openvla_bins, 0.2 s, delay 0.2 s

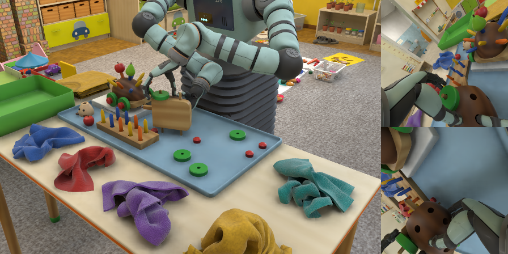R -44 -66 1236, -53 21 -82, -9 95 31, 34, tips 13 7 104, 13 68 105, 5 38 53. L -91 -101 1177, 1 89 45, 97 -11 21, 68, tips 13 1 105, 20 -80 105, 5 -79 105. Base. Camera 609, -1 -88 -47

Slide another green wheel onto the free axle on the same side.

128 128 128 128 128 128 60 128 128 128 128 128 128 128 128 128 127 127 116 127 125 127 215 128 128 128 128 128 128 128 128 128 128 128 128
